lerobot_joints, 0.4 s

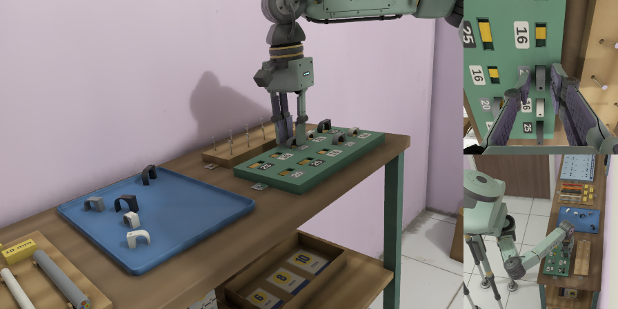R joints 71 109 -73 122 -65 94 -36, 603 -37 43, 0 0 -100, 100 1 0, 28. Torso joints 558. Base. Camera 150 525 268, 71 -62 -33, -68 -72 -13
{"j1.pos": 71.3, "j2.pos": 108.7, "j3.pos": -73.2, "j4.pos": 121.8, "j5.pos": -65.3, "j6.pos": 93.6, "j7.pos": -36.3, "grip.pos": 23, "t1.pos": 558.1, "forward.pos": 0.0, "left.pos": 0.0, "turn_left.pos": 0.0}

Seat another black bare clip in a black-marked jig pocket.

{"j1.pos": 67.3, "j2.pos": 111.8, "j3.pos": -71.1, "j4.pos": 118.7, "j5.pos": -61.8, "j6.pos": 94.8, "j7.pos": -29.4, "grip.pos": 23, "t1.pos": 557.6, "forward.pos": -0.1, "left.pos": -0.1, "turn_left.pos": 0.0}
